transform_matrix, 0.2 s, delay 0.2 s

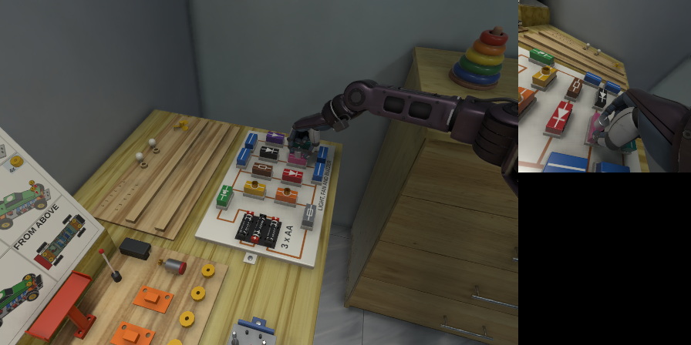R 509 -495 55, 4 21 -98, 99 -10 2, 13, tips 13 23 104, 13 61 106, 6 37 62, -9 34 56, -18 33 50. Base. Camera 340 91 568, 31 -65 -70, -90 -44 2
matrix: 0.095 0.995 0.041 0.509 0.972 -0.101 0.211 -0.495 0.214 0.020 -0.977 0.055; gripper: 0.013; thumb: 0.013 0.023 0.104; index: 0.013 0.061 0.106; middle: 0.006 0.037 0.062; ring: -0.009 0.034 0.056; little: -0.018 0.033 0.050
base: 0.000 0.000 0.000

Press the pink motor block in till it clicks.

matrix: 0.096 0.995 0.020 0.504 0.973 -0.098 0.211 -0.494 0.212 -0.001 -0.977 0.036; gripper: 0.000; thumb: 0.016 0.049 0.094; index: 0.017 0.030 0.093; middle: 0.006 0.037 0.060; ring: -0.009 0.034 0.053; little: -0.018 0.033 0.048
